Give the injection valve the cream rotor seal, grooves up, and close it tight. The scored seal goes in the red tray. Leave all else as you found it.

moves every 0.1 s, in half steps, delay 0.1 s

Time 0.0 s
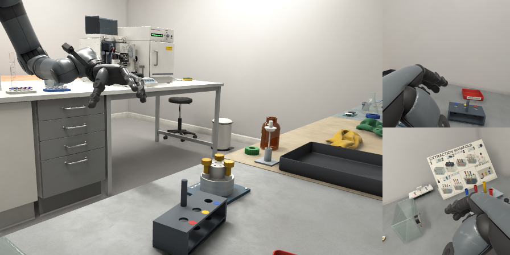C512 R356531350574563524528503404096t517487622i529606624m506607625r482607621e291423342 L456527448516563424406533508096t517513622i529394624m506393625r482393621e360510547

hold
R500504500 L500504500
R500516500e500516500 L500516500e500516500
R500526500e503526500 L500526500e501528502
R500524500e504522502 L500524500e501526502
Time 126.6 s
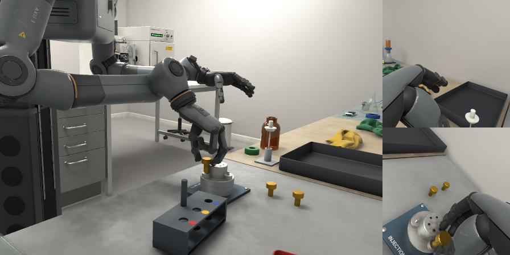C512 R514563442500600501588501453027t517525624i525569625m506568625r487540566e418517400 L542532532546563438411533468096t517513622i529394623m506393625r482393621e414515583

R503496503497610500500e554538617
R503496503496594501500
R500496503496550501500e533508553
R500496503498514501500
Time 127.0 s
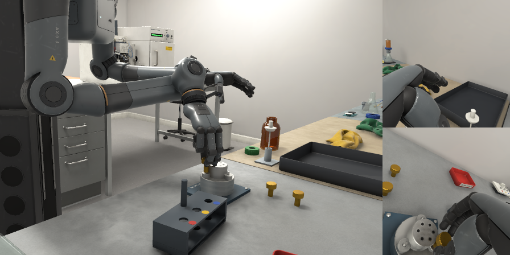C512 R514563442500600501529501404027t517525624i525569625m506568625r487540566e427526425 L542532532546563438411533468096t517513622i529394623m506393625r482393621e413515583

hold
hold
hold
Rt500502500i500497500m500498500
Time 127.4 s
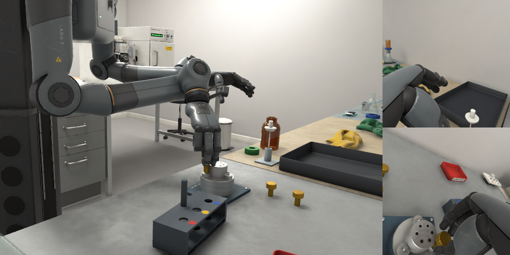C512 R514563442500600500523500403027t517525624i525569625m506568625r487540566e429526427 L542532532546563438411533468096t517513622i529394623m506393625r482393621e413515583

R500500500500498500500t500505500i499494500m500495500
hold
R499500498500490500500t500505499i500497499m500498499
R500500500500454500500t501517495i499492497m500492497r500500498
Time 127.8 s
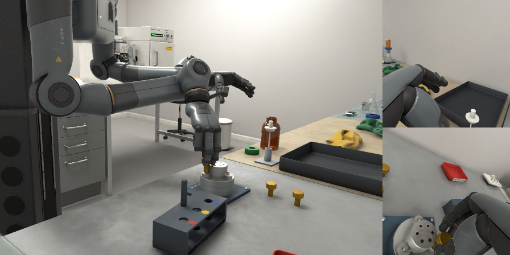C512 R514563442500600500524500403020t517528624i525564625m506565625r487540566e428526426 L542532532546563438411533468096t517513622i529394623m506393625r482393621e413515583

R500500500500418500500t503526490i499487495m500488494r500500497e466480405
R497500500500398500500t503528489i499486495m500486494
R496498498502392499500t503531487i499486495m500485493r500500497e467448373
R497498497502390499500t503532486i499485494m500483492r500500497
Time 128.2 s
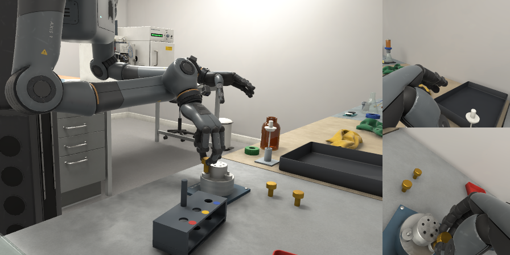C512 R514563442499600499569500428015t518531623i525562624m506564624r487540564e423521409 L542532533546563438411533468096t517513622i529394623m506393625r482393621e413515583

R497498497500388500500t502530487i499485495m500484493e495416372
R499498496500388500500t502526489i499487496m500486494r500500497
R500500497502390499500t501522492i499489497m500488496e542386390
R500500497503390500500t500519493i499491497m500490496r500501497
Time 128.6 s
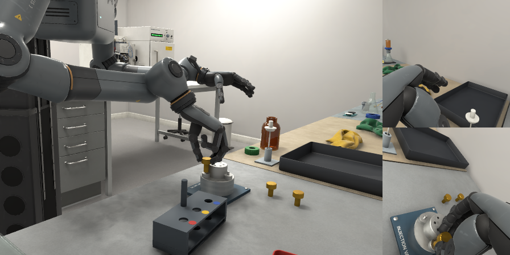C512 R514562442500600499600500504015t518531623i525561624m506564624r487540561e422505383 L542532532546563438411533468096t517513622i529394623m506393625r482393621e414515583

R500500497501392502500t500515495i500494498m500492497
R502500496501410502500t500511497i500495499m500493498r500501498
R502500496501428502500t500509497i500497499m500495498r500501498
R502500496500436500500t500510497m500494498
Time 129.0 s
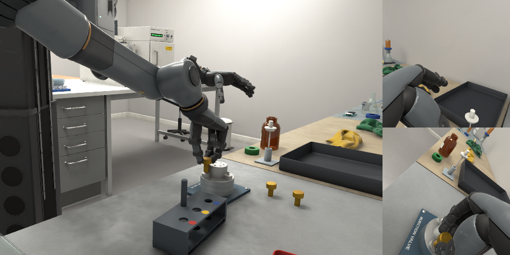C512 R513562443500600500569500572016t517530623i525561624m506564624r487541558e439478367 L542532532546563438411533468096t517513622i529394623m506393625r482393621e413515583

R503500495500438500500t500512497i500496499r500501499
R505500493500438500500t501518495i500493498m500491497
R505500496500438500500t501524491i499489496m500488495
R506500498501434502500t501523492m500487495
